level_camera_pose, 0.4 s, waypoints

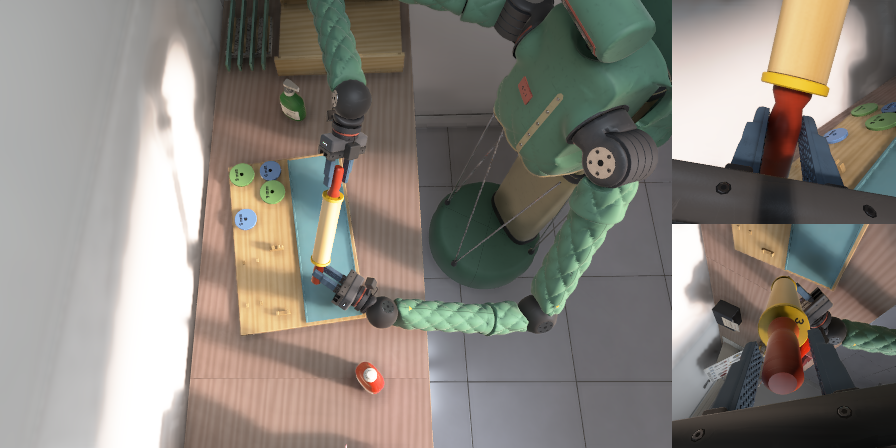R -61 1182 533, -21 78 -59, 75 52 41, 43. L -118 1408 359, -82 -21 53, 32 61 73, 27. Base. Camera 1607, -5 94 33, 100 5 0
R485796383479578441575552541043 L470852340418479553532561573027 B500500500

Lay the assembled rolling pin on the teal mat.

R485795383480578441503560580043 L470852340418479553532561573000
